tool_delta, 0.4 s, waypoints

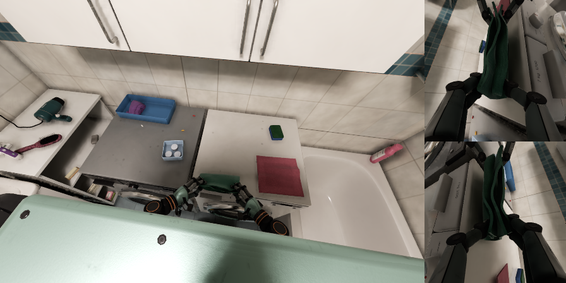R 105 728 205, -55 30 78, 6 -91 40, 8, tips 0 -12 146, 12 13 148, -12 14 148. L -47 727 229, 76 30 58, -6 92 -39, 11, tips 0 14 145, 12 -14 147, -12 -13 147. Base. Head 9 57. Camera 1641, 0 84 54, 100 0 0

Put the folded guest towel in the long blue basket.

R454648538508496507492t500515494i500486494m500486494 L468353549492494493490t500486494i500512495m500512495 B500500500 E499500
